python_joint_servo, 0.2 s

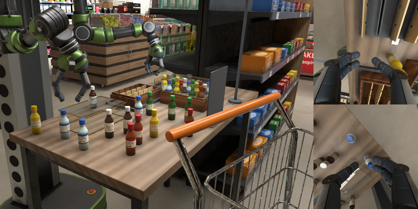R joints 22 -5 116 27 -93 124, 422 -323 1004, -12 -10 -99, -76 -63 15, 32, tips 0 -25 146, 12 24 147, -12 24 147. L joints 34 -5 105 24 -77 134, 413 405 945, -13 1 -99, 97 -19 -12, 27, tips 0 23 146, 12 -22 147, -12 -21 146. Torso joints 788. Base. Camera 1004 -1033 1283, -35 88 -32, 93 37 3
right.servo_j([0.376, -0.095, 2.020, 0.469, -1.629, 2.169])
right.gripper.move(0.032)
right.move_thumb(0.000, -0.025, 0.146)
right.move_index(0.012, 0.024, 0.147)
right.move_middle(-0.012, 0.024, 0.147)
left.servo_j([0.593, -0.082, 1.827, 0.417, -1.346, 2.347])
left.gripper.move(0.027)
left.move_thumb(0.000, 0.023, 0.146)
left.move_index(0.012, -0.022, 0.147)
left.move_middle(-0.012, -0.021, 0.146)
torso.move(0.788)
base.move(0.000, 0.000, 0.000)

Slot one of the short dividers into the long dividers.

left.servo_j([0.724, 0.018, 1.712, 0.454, -1.377, 2.221])
left.move_thumb(0.000, 0.022, 0.146)
left.move_middle(-0.012, -0.022, 0.147)
